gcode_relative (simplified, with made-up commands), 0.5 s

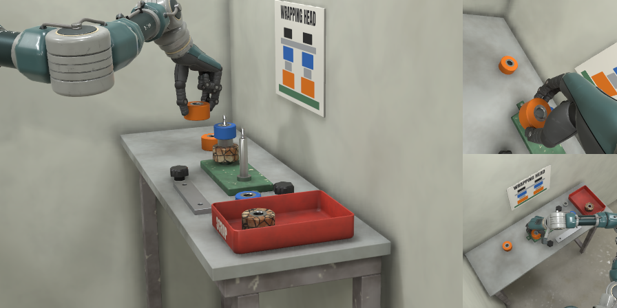R 528 -274 135, 0 -1 -100, 99 17 0, 46, tips 15 14 124, 24 75 125, 6 76 126, -10 41 58, -21 41 53. Base. Camera -349 -1557 455, 58 77 -26, 79 -61 -3

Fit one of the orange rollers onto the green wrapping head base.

G91 G1 X-4.7 Y-111.3 Z24.2 A0.0 B0.0 C0.0 S31.4
M100 (ring) -0.9 0.7 -0.3
M100 (little) -0.3 0.8 -1.8
